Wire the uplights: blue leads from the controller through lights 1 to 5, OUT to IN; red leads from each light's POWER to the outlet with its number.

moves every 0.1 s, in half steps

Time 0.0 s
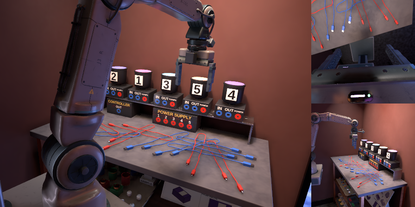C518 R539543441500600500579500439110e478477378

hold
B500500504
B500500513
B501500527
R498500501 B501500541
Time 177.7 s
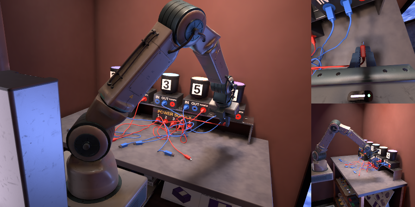C518 R589591478530586541580500440012e522494398

R549500518500474500500
R548500521499478498500
R546500526499482498500
R541500530499486498500
R534502530
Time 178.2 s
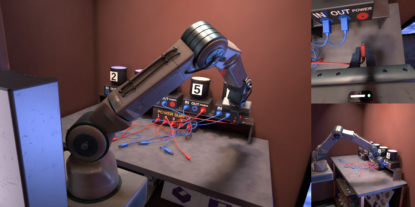C518 R601591485522586546590500456012e536506396

R519502518499496498500e518522508
hold
R503500497500500500500
hold
R502500499
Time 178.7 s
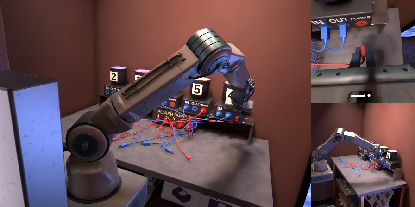C518 R603591487521586546590501457012e538509397

hold
hold
hold
R510498516503500497500
R516496532505500496500
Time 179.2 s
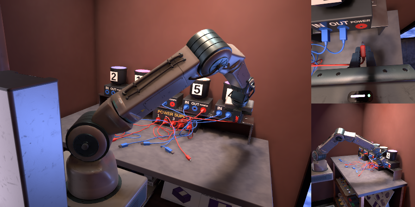C518 R604590490522585548590500457012e539510398

R517498536
R516498532
R514500527
R511502524
R511502517
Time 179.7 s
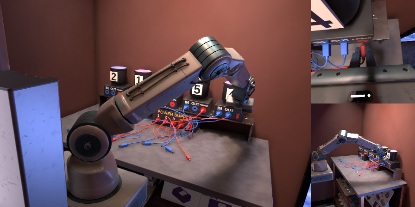C518 R608590497522585548590501457012e541514404

R507500512
R505502509
hold
hold
R506502511501500497500
R509502518503500497500
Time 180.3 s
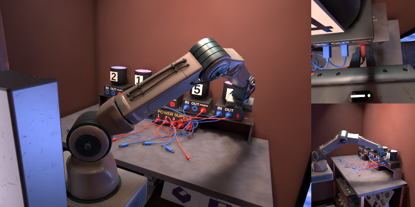C518 R608590498522585548590500457012e542515406

R511502519505500496500
R511502519
R509500518499500498500
R509500518496502499500
R509500518496502501500
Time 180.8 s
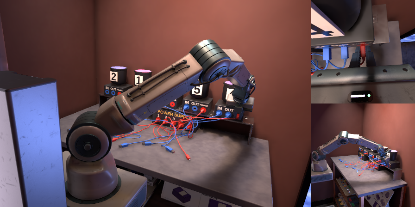C518 R609590499522586547591500458012e542516407

hold
hold
R504502511505500496500
R501502504
R500502500503500497500
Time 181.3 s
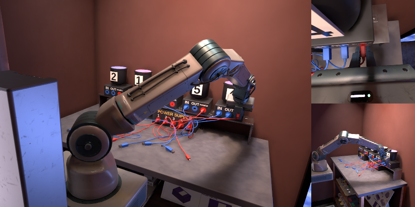C518 R609590499522585548591501458012e542516407

R497500499501500497500
R499500498
hold
hold
R497500499500500500518
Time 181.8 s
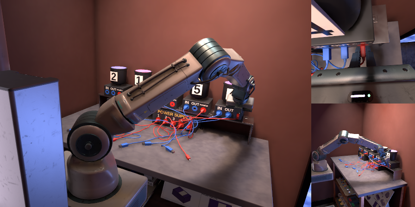C518 R609590499523585548590500457015e541515406

hold
R499500498
hold
R495490493
R489468483
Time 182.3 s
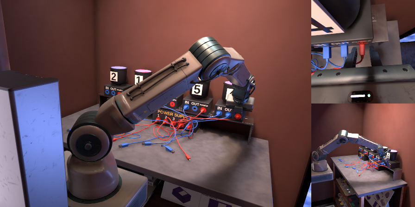C518 R608589497523585548590500457030e541514405

R471450468
R448444457500502500500
R422458456500504500500
R400480460500504500500
R386502467500506500500
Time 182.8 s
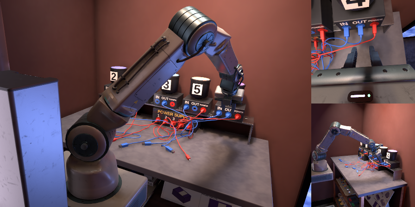C518 R589579487525584548589499454030e527497396

R382514473501506502500
R380522486501506502500
R383526495500506500500
R384528510500506500500
R390528525498506501500
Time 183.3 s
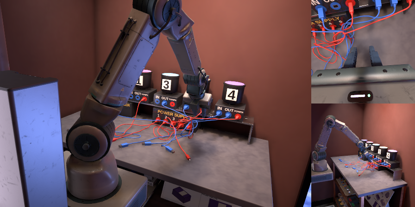C518 R557585486528584547586500449030e504483399

R398528535498506501500e441482553
R406526540501504502500e450490550
R416524539501504502500e454494551
R426522537e454498551
R438520533500502500500e455500546
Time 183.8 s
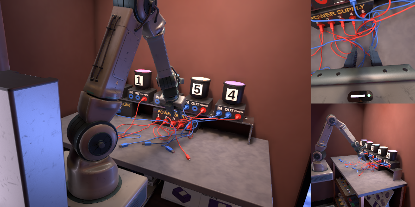C518 R534592496530584546584500446030e490480413

R461512521e470500530
hold
hold
hold
R498500501
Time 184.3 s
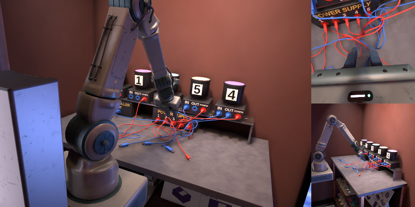C518 R531593498530584546584500445030e486480417

hold
hold
R498502501
hold
hold
hold
